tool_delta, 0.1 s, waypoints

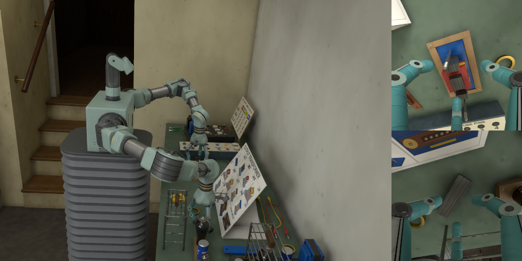R 97 877 1217, 0 100 0, -66 0 -75, 54, tips 0 -35 146, 31 17 146, -31 17 146. L 74 817 1686, 2 100 -1, -96 1 -28, 83, tips 0 49 147, 42 -25 146, -43 -25 146. Base. Camera 1779, 3 36 93, 100 -8 0

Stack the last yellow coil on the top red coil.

R500500500500500500499t500500500i500500500m500500500 L550538508499500455499t500500500i500500500m500500500 B500500500
